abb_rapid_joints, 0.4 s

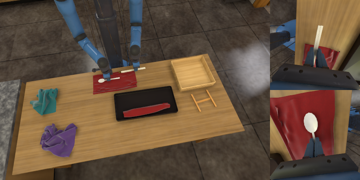R joints -28 -8 106 0 -98 -62, 351 -72 19, 0 0 -100, -100 0 0, 7. L joints -12 -14 121 0 -107 -78, 335 160 76, 0 0 -100, 100 0 0, 13. Torso joints 757. Base. Camera 1029 44 1121, -44 6 -90, 19 98 -2
T_ROB_R: MoveAbsJ [-28.1,-7.9,105.6,-0.1,-97.5,-61.9], vmax, fine, tool0;
T_ROB_R: g_MoveTo 6.9;
T_ROB_L: MoveAbsJ [-12.3,-14.3,121.5,0.1,-107.3,-77.7], vmax, fine, tool0;
T_ROB_L: g_MoveTo 13.1;
Set_torso [757.4];
Set_base [0.0,0.0,0.0];

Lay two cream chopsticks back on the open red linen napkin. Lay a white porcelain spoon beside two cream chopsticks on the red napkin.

T_ROB_R: MoveAbsJ [-28.2,-8.1,105.5,-0.1,-97.2,-61.8], vmax, fine, tool0;
T_ROB_R: g_MoveTo 20.9;
T_ROB_L: g_MoveTo 10.6;
